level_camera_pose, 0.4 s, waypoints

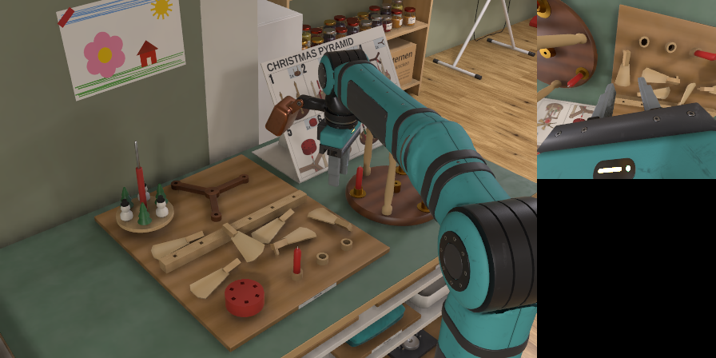R 143 699 1091, 1 100 0, -44 0 -90, 40. Camera 848, 0 55 84, 100 0 0
R536675523501600500456500410040

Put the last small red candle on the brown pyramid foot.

R515678484500600500419500441040
